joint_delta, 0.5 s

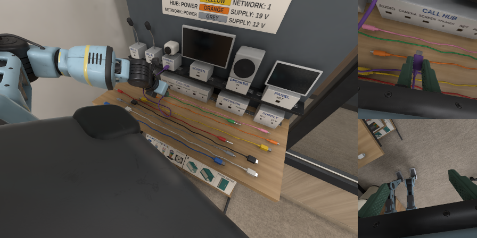R joints 153 56 -103 113 114 -98 56, 433 -276 307, 0 0 -100, 0 -100 0, 110. L joints 123 85 -114 119 48 -53 64, 499 465 79, 57 13 -81, 23 -97 0, 17. Torso joints 392. Base. Head 44 50. Camera 174 54 511, 46 45 -77, 70 -71 0

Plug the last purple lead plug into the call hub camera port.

R501500501500501499501500 L496413440301555628446483 E499500
